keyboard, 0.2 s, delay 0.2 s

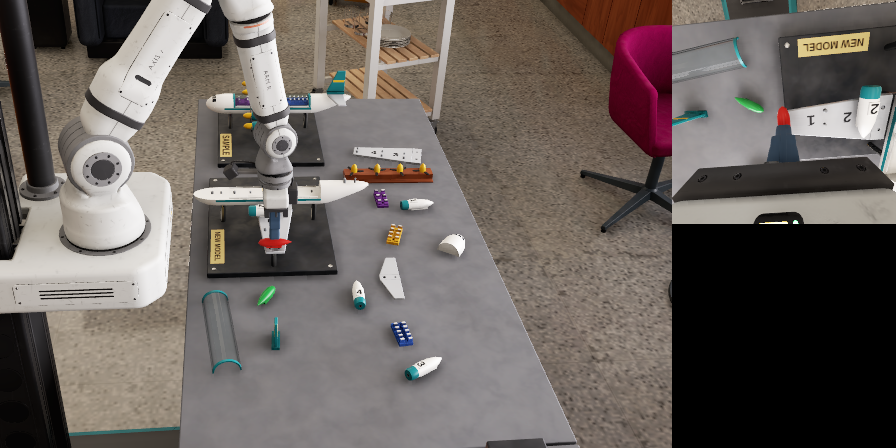R -79 956 1394, 0 100 0, -11 0 99, 0. Base. Camera 1073, 3 55 83, 100 -5 0

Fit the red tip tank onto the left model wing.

> f4
